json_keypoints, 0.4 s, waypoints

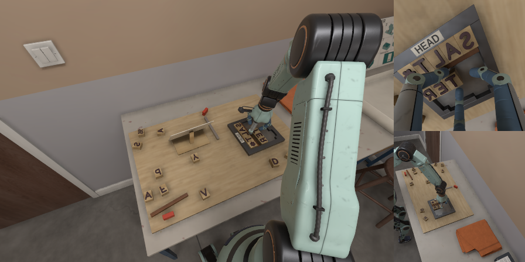R 427 -287 47, 8 0 -100, 51 -86 4, 46, tips 0 -31 147, 27 15 146, -27 16 146. Base. Camera 41 180 711, 56 -25 -79, -40 -92 0
{"arm": {"points": [417.2, -286.5, 166.4, 410.3, -258.1, 45.3, 443.9, -315.3, 48.2], "thumb": [0.0, -31.4, 146.8], "index": [26.9, 15.3, 146.2], "middle": [-27.0, 15.7, 146.5]}, "base": [0.0, 0.0, 0.000]}

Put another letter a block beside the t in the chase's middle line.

{"arm": {"points": [448.2, -273.0, 199.0, 440.5, -240.1, 78.2, 477.0, -303.3, 80.7], "thumb": [0.0, -34.4, 146.8], "index": [29.9, 17.3, 146.2], "middle": [-30.0, 17.7, 146.5]}, "base": [-0.2, -0.1, 0.000]}
